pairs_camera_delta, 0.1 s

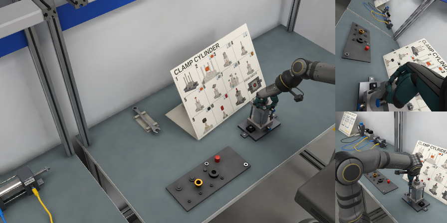R 352 -11 1488, 3 69 72, -99 -8 12, 3, tips 14 27 90, 16 48 92, 6 37 60. Base. Camera 1220, -3 -69 -72

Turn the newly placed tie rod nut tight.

position x=+0 y=+0 z=+0 grip=-1 thumb thumb_x=+2 thumb_y=+0 thumb_z=+0 index index_x=+0 index_y=+2 index_z=+0 middle middle_x=+0 middle_y=+0 middle_z=-1 | base forward=+0 left=+0 turn_left=+0.0
